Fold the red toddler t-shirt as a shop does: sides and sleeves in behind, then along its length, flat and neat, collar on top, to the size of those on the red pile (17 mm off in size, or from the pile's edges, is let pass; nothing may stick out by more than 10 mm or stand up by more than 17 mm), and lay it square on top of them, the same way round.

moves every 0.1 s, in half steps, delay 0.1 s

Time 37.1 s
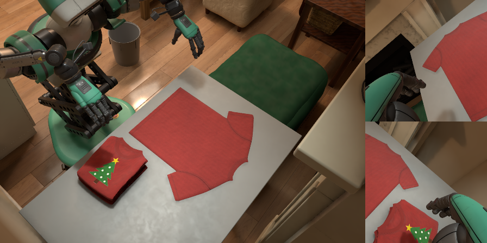C556 R438727417500600500579500439096t515488623i521606624m504606625r487607622l472604602e334691421 L513739505500600501421499561096t515512623i521394624m504394625r487393622l472396602e497732594

hold
B502500500
B507500500
B515500500
B522500500
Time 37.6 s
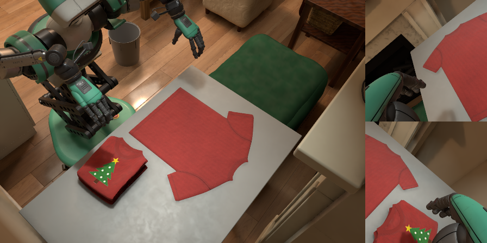C556 R440726416500600499579499439096t515488623i521606624m504606625r487607622l472604602e336691419 L514738504500600500421500561096t515512623i521394624m504394625r487393622l472396602e499732592

B529500500
L504502498 B533500500
B537500500
B538500500
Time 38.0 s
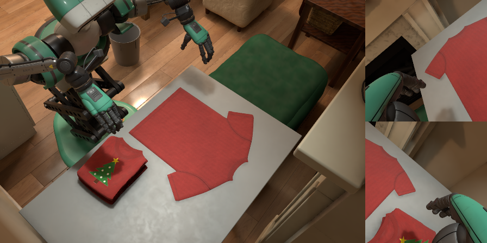C556 R451727407500600500579500439096t515488623i521606624m504606625r487607622l472604602e347691412 L525739495500600501421499561096t515512623i521394624m504394625r487393622l472396602e509732585

B539500500
B538500500
B536500500
B531500500
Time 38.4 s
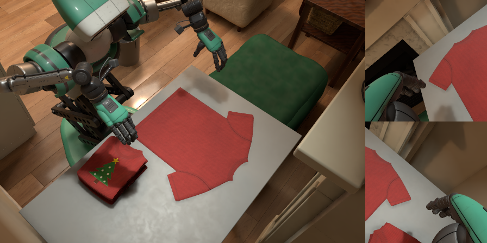C556 R465727397500600500579500439096t515488623i521606624m504606625r487607622l472604602e359691402 L539739485500600501421499561096t515512623i521394624m504394625r487393622l472396602e522732575

B525500500
B519500500
B512500500
hold
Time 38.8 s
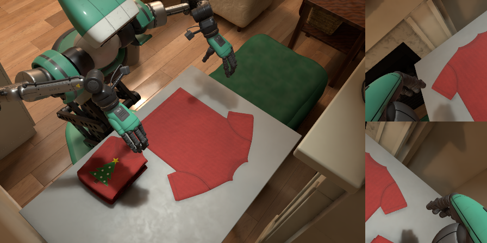C556 R470727393500600500579500439096t515488623i521606624m504606625r487607622l472604602e366691397 L545739480500600501421499561096t515512623i521394624m504394625r487393622l472396602e529732570

hold
hold
hold
hold
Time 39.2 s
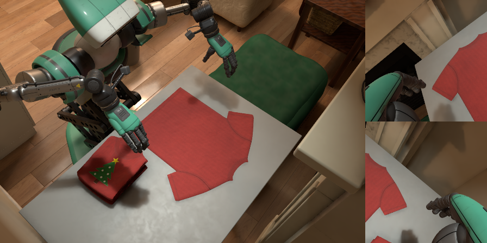C556 R470727393500600499579500439096t515488623i521606624m504606625r487607622l472604602e366691397 L544738481500600501421499561096t515512623i521394624m504394625r487393622l472396602e528732570

L508506495500508500500t500499500i500501500m500501500r500501500l500501500
L513512493500514498500t500494501i500506501m500507500r500507500l500505503
L515516492500518498500t500489501i500511501m500512500r500512500l500508504
L515516492500520498500t500485501i500514501m500512500r500512500
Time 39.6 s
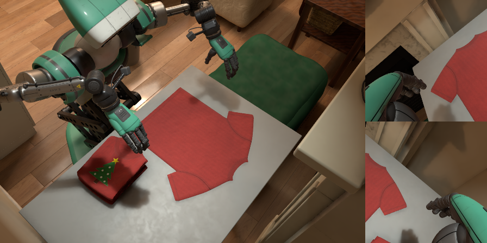C556 R470727393500600500579500439096t515488623i521606624m504606625r487607622l472604602e366691397 L546741479500600501426500567090t515506624i521401625m504401625r488400622l472400605e528733571

L515516490500522498500t500487500i500512500m500512500r500512500l501507503
L517516490500522496500t500488500i500511500m500512500r500512500l501507503
L519518490500522496500t500487500i500511500m500512500r500512500l500511503
L519518490500522496500t500487500i500512500m500512500r500512500l500514502
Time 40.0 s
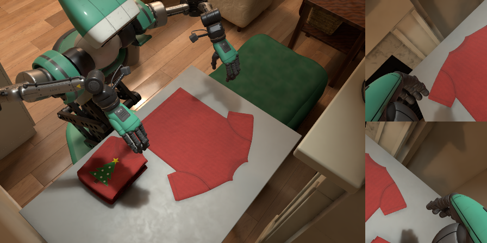C556 R470727393500600500579500439096t515488623i521606624m504606625r487607622l472604602e366691397 L551745477503600501439501579054t515487624i521419626m504418625r488418622l473413610e527734572

L519520490500522498500t500489500i500512500m500512500r500512500l500512500
L519520490500524498500t500491500i500505500m500510500r500510500l500510499
L521522488500526496500t500498500i500506500m500505500r500505500l500503500
L521522488500526496500t500498500i500503500m500503500r500503500l500504500
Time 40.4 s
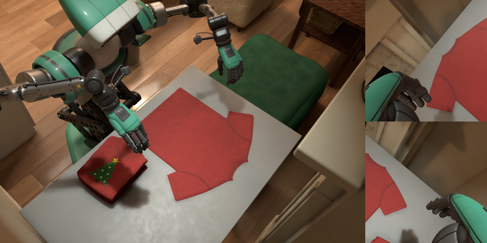C556 R470727393500600500579500439096t515488623i521606624m504606625r487607622l472604602e366691397 L554749475504600500452502588035t515478624i521427626m504429625r488428622l473424609e527736572

L523524487500528496500t500498499i500503499l500503500
L525524485500528498500t501489498i500506499m500504499
L525524485500530496500t500499500i500501500m500501500
L525526485502530496500t500494499i500504499m500502499
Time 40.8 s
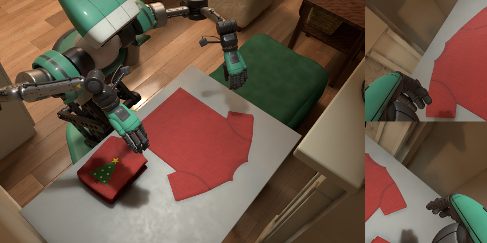C556 R470727393500600500579500439096t515488623i521606624m504606625r487607622l472604602e366691397 L560754472507600499473503596026t516473624i521433625m504431625r488430622l473427609e528739570

L525526485500530496500t499504501i500497500m500498500
L525526485500530496500
L525526487500532496500i500497501
L525526487500532496500
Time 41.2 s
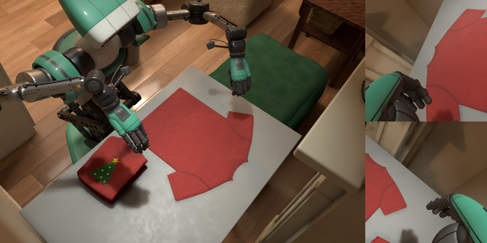C556 R470727393500600500579500439096t515488623i521606624m504606625r487607622l472604602e366691397 L564759469508600498492503600030t515475624i521430625m504430625r488430622l473427609e530742566

L525526485500530496500t500501500
L525526485502530496500e509506471
L525526485502530496500
L525524487500530496500
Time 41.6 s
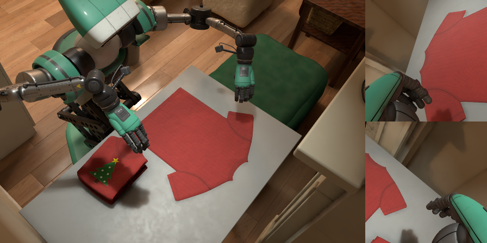C556 R470727393500600500579500439096t515488623i521606624m504606625r487607622l472604602e366691397 L570764466510599496514503599031t515476624i521430625m504430625r488430622l473427609e531743560

L523524487500528498500
L521524488500526498500
L521522488502526496500
L519522490502526496500
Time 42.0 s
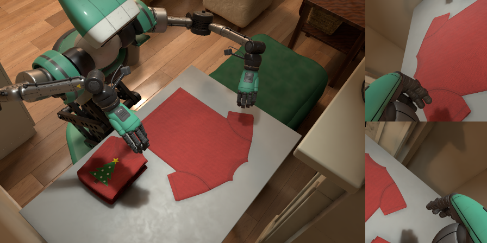C556 R470727393500600500579500439096t515488623i521606624m504606625r487607622l472604602e366691397 L574769463511599494533502594031t515476624i521430625m504430625r488430622l473427609e533745552

L519520490500524496500
L519520490500522498500
L519518490500522498500
L517516490500522498500
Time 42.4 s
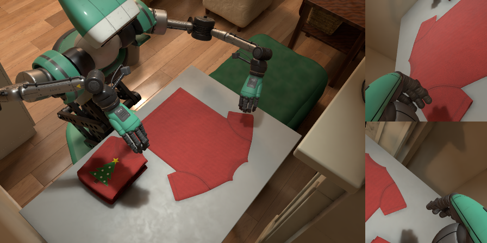C556 R470727393500600499579500439096t515488623i521606624m504606625r487607622l472604602e366691397 L578773461511599492548502587031t515476624i521430625m504430625r488430622l473427609e534746544

L515516490500520498500
L515516490502520496500
L515516490502520496500
L515516492500518498500
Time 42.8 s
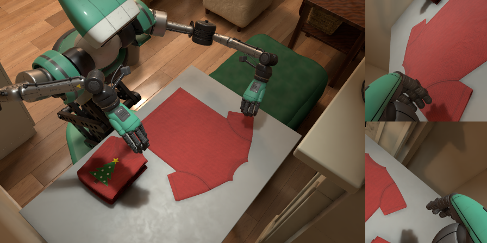C556 R470727393500600500579500439096t515488623i521606624m504606625r487607622l472604602e366691397 L582777459512599491561500579031t515476624i521430625m504430625r488430622l473427609e534745536

L510508495500510498500
hold
hold
L500500502500500500500
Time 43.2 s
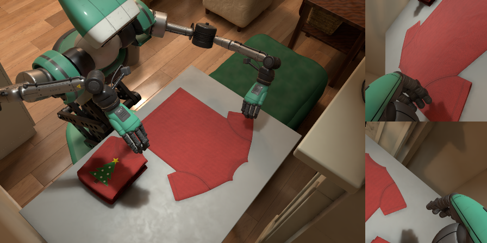C556 R470727393500600500579500439096t515488623i521606624m504606625r487607622l472604602e366691397 L583778458512599490564500577031t515476624i521430625m504430625r488430622l473427609e534744533

L500500500
hold
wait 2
L498498502
hold
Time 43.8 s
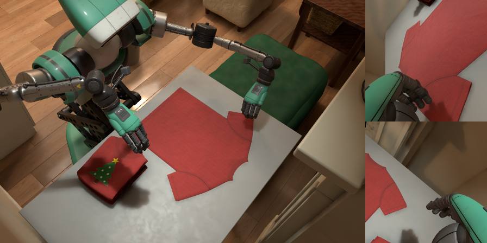C556 R470727393500600500579500439096t515488623i521606624m504606625r487607622l472604602e366691397 L583778458512599490565500576031t515476624i521430625m504430625r488430622l473427609e534744533

hold
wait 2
R498500496502500500500
R493502489504500498500
R488508481506500495500e483520496
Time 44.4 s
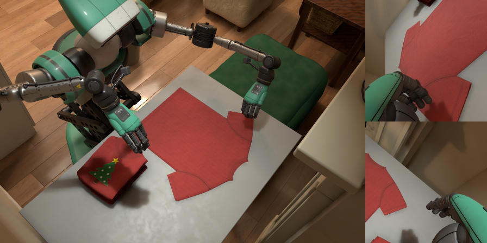C556 R470727392500600500579500439096t515488623i521606624m504606625r487607622l472604602e365692396 L583778459512599490565500576031t515476624i521430625m504430625r488430622l473427609e534744533

R485512473510500495500e477528494
R483516470513502493500e475538491
R480522464515500490500e470552487
R482528462517500488500e470562485
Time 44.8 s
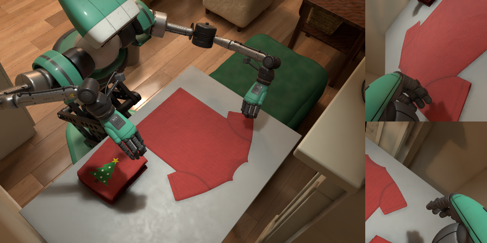C556 R466731386506599509579501439096t515488623i521606624m504606625r487607622l472604602e360700395 L583778459512599490565500576031t515476624i521430625m504430625r488430622l473427609e534744533

R484536462519498488500e474572483
R488544465519498486500e478582482
R495550470521494486500e482590482 L500498500
R506558481520492484500e496598480
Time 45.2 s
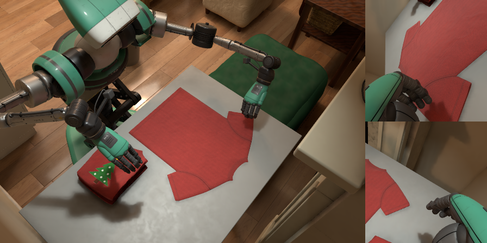C556 R464738380514597521580502440096t515488623i521606624m504606625r487607622l472604602e355717391 L583778459512599490565500576031t515476624i521430625m504430625r488430622l473427609e534744533

R519564494520490484500e512606479
R537566510520484484500e526610479
R553568526521478486500e544610479
R570566549517474486500e560606481
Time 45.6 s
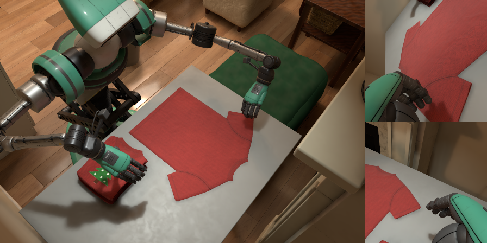C556 R470751380522590538586501448096t515488623i521606624m504606625r487607622l472604602e360739387 L583778459512599490565500576031t515476624i521430625m504430625r488430622l473427609e534743533

R585562575515468486500e579600484
R595552598510462485500e593588488
R600540622506456485500e606576493
R600530642502454486500e618562497
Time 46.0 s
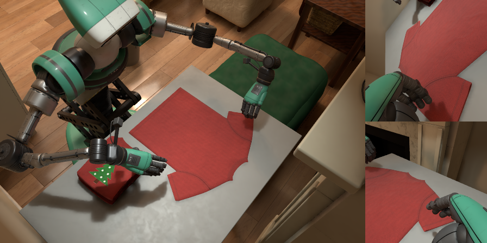C556 R487763397519584551596496471096t515488623i521606624m504606625r487607622l472604602e379757384 L583778458512599490564500576031t515476624i521430625m504430625r488430622l473427609e534744533

R593518657497450486500e625546503
R582512668491448487500e630530510
R569506672485448488500e628514516
R555504671481450488500e625500523
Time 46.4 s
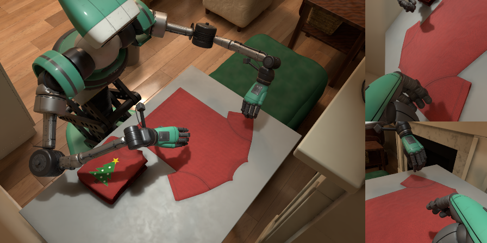C556 R507767434505586551598487512096t515488623i521606624m504606625r487607622l472604602e406764386 L583778458512599490564500576031t515476624i521430625m504430625r488430622l473427609e534744533

R540504663477452488500e620488527
R524506652473454489500e612478532
R513510639469456489500e602472535
R505512624469460489500e591466539
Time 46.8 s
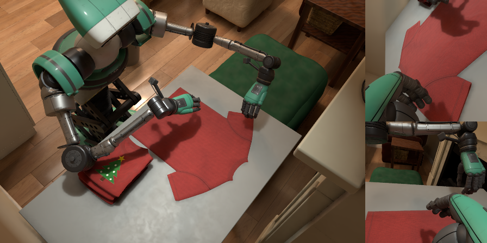C556 R512769462497593537589486543096t515488623i521606624m504606625r487607622l472604602e430760392 L583778459512599490564500576031t515476624i521430625m504430625r488430622l473427609e534744533

R498514609469464489500e579464540
R494516591471468491500e567466539
R492518575473472491500e556468536
R490516561477476492500e546472531
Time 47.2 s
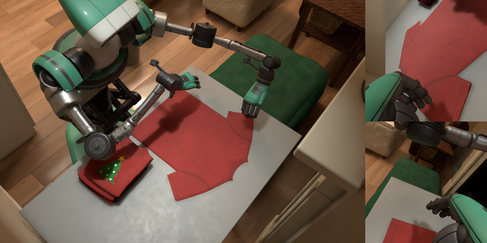C556 R512772483496599515574493566096t515488623i521606624m504606625r487607622l472604602e444753400 L583778459512599490565500576031t515476624i521430625m504430625r488430622l473427609e534744533

R491514547481482494500e535476526
R493512533485486496500e524482520
R494506521489492495500
hold
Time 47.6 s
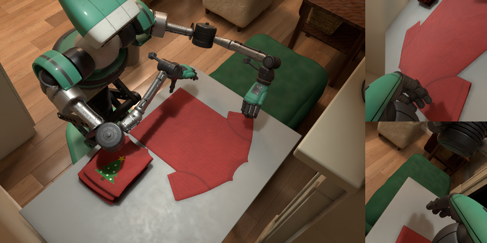C556 R511775491500600500565500576096t515488623i521606624m504606625r487607622l472604602e450749405 L583778459512599490565500576031t515476624i521430625m504430625r488430622l473427609e534744533

R498500502
hold
hold
hold
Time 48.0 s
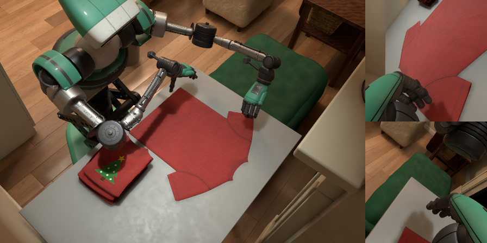C556 R510776492500600500565500576096t515488623i521606624m504606625r487607622l472604602e450749405 L583778459512599490565500576031t515476624i521430625m504430625r488430622l473427609e534744533

Re502486496
Re501458488
Re500436484
Re499428486
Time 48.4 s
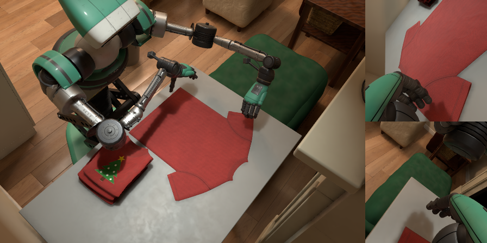C556 R511775491500600500565500576096t515488623i521606624m504606625r487607622l472604602e450742403 L583778459512599490565500576031t515476624i521430625m504430625r488430622l473427609e534744533

R498500502e499428490
Re497428494
Re498448498
hold
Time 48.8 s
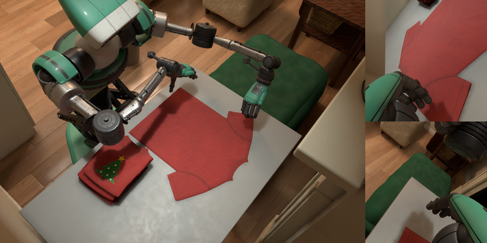C556 R511775492501600500565500576096t515488623i521606624m504606625r487607622l472604602e450728402 L583778459512599490565500576031t515476624i521430625m504430625r488430622l473427609e534744533

hold
hold
R500502500t500504501i500497501m500496500r500496500l500497502 L500502500
R500506500t500509501i500491501m500491500r500491500l500493504 L500504500
R500508500t500510501i500489501m500488500r500488500l500491504 L500506500
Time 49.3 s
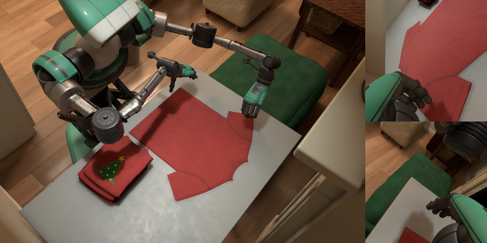C556 R511776492500600500565500576096t515490624i521604625m504604625r488604622l472603603e450728402 L583778459512599490565500576031t515476624i521430625m504430625r488430622l473427609e534744533

R500506500t500513500i500488500m500488500r500488500l501491504 L500504500
R500506500t500512500i500489500m500488500r500488500l501492503 L498506500
R500508500t500512500i500489500m500488500r500488500l500491502 L498506500
R500508500t500513500i500489500m500488500r500488500l500487501 L500506500
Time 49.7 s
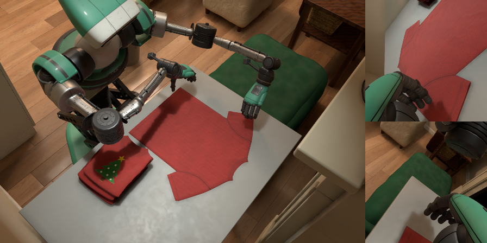C556 R511778492500600500565500576064t515507624i521586626m504586625r488586622l473589609e450729402 L583780458512599490565500576031t515476624i521430625m504430625r488430622l473427609e534745533

R500508500t500512500i500489500m500488500r500488500l500487500 L500506500
R498510500t500510500i500488500m500488500r500488500l500488500 L500508500
R498512500t500509500i500489500m500490500r500493500l500494500 L500508500
R500510500500498502500t500503500i500494500m500495500r500495500l500494500 L500508500
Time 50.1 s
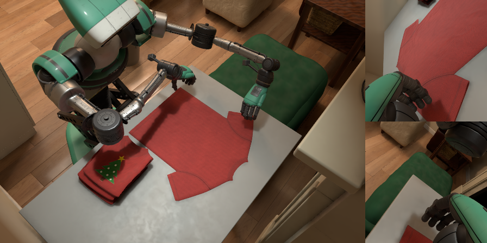C556 R511779492500600500565500576039t515519624i521573626m504573625r488573622l472575609e450730402 L583781459512599490564500576031t515476624i521430625m504430625r488430622l473427609e534745533

R500510500t500503500i500497500m500497500r500497500l500497500 L498508500
R500510500500500500500t500500499i500498500m500499500 L500508502
R500510500t500507499i500495499m500497499 L500508502
R500510500t500502500i500500499m500499500 L500508500
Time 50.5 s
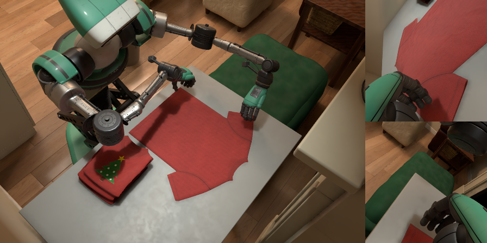C556 R511782491500600500565500576030t515523624i521568626m504569625r488569622l472571609e450731402 L583783459512599490564500576031t515476624i521430625m504430625r488430622l473427609e534746533

R500512500t500503500i500499500m500499500 L498508500
R500512500t500499501i500502501m500501501 L500508500
R500510500m500501500 L500508500
R500510500t500499500i500501500 L500508500
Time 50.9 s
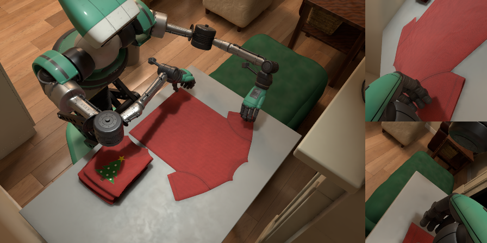C556 R511784491500600500565500576027t515526624i521567626m504568626r488569622l472571609e450732402 L583785459512599490565500576031t515476624i521430625m504430625r488430622l473427609e534747533

R500510500 L498508500
R500508500 L500506500
R500506500 L500504500
R500506500 L500504500
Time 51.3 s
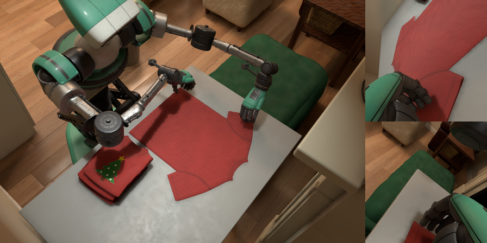C556 R511786491500600500565500576028t515525624i521568625m504569625r488569622l472571609e450733402 L583787459512599490565500576031t515476624i521430625m504430625r488430622l473427609e534748533

R500508500 L498506500
R500508500 L500506500
R500506500 L500506500
hold
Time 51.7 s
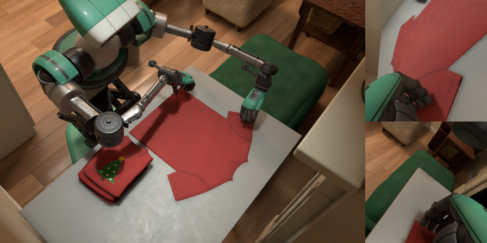C556 R511788491500600500565500576028t515525624i521568625m504569625r488569622l472571609e450734402 L583788459512599490564500576031t515476624i521430625m504430625r488430622l473427609e533748533

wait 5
R498498500
hold
hold
hold
R500502500
R500504500 L500502500
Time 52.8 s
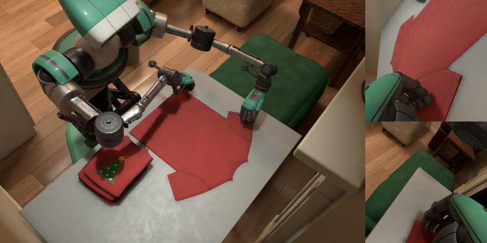C556 R511788491500600500565500576028t515525624i521568625m504569625r488569622l472571609e450734402 L583788458512599490565500576031t515476624i521430625m504430625r488430622l473427609e533748533

R498506500 L500506500
R498506500 L500508500
R500506500 L500506500
R500506500 L500506500
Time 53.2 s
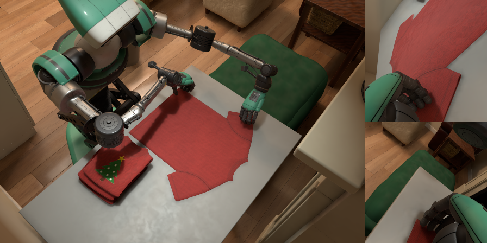C556 R511789491500600500565500576028t515525624i521568625m504569625r488569622l472571609e450735402 L583789458512599490565500576031t515476624i521430625m504430625r488430622l473427609e533749533

R500508500 L500508500
R500508500
R500508500
L502506500
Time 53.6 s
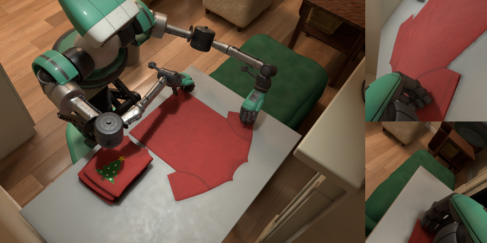C556 R511790491500600500565500576028t515525624i521568625m504568625r488569622l472571609e450735402 L583790458512599489565500576031t515476624i521431625m504430625r488430622l473427609e533749533

Ri500501500 Li500499500
hold
hold
R500506500t501501501 Li501498501
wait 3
Lt501500501
Rt501507500i500495500m500495500r500495500l500495500 L500508500t500495500i500504500m500504500r500505500l500505500
R500506498 L498508498i500505500
R498506496i500495500m500495500r500495500l500495500 L498506496t500494500i500505500m500504501r500505500l500505500
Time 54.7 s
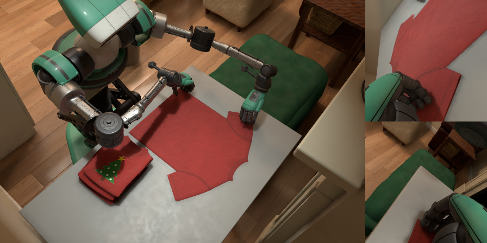C556 R510790491500600500565500576020t515529625i521564625m504564625r488565622l472567609e450735402 L583789458512599489565500576024t515473624i521434625m504433625r488434622l472432609e533749532

R497506494t500507499i500495500m500495500r500495500l500495500 Lt500495500i500505500m500504500r500505500l500505500
R498506496t500507499i500495500m500495500r500495500l500495500 L500508498t500496500i500505500m500505500r500505500l500505500
R498506496i500495500m500495500r500495500l500495500 L498508496t500495500i500505500m500505500r500505500l500505500
R498506496t500505500i500495500m500495500r500495500l500495500 L498508496t500495500i500506500m500505500r500505500l500505500
